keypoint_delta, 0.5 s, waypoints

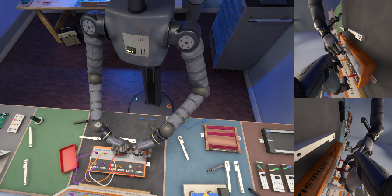R -194 871 85, 14 49 -86, 99 -8 12, 0, tips 17 35 106, 20 55 109, 6 45 63, -10 43 56, -22 42 51. L -86 845 76, -22 58 -78, 97 4 -24, 15, tips 17 -26 106, 17 -68 108, 7 -44 74, -10 -41 66, -21 -39 60. Base. Camera 944, -5 88 46, 100 6 0

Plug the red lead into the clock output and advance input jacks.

R498510501502498499502497499t503521487i503480485m500500501r500500501l501500501 L500500500504500499495500501t500500500i500500500m500500500r500500499l500500500 B500500500
